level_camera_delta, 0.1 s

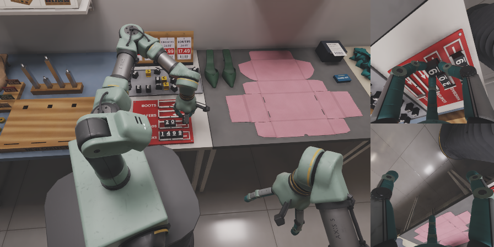R 286 660 185, 0 100 0, -39 0 92, 142, tips 0 -82 147, 71 41 147, -71 41 147. L 32 842 609, -1 100 3, 8 3 -100, 27, tips 0 22 146, 19 -11 146, -18 -10 146. Base. Camera 915, 3 83 56, 100 -4 0

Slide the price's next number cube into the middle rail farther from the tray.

R500500500500500500500 L500504501499500499485t500495498i492504497m507504497 B500500500
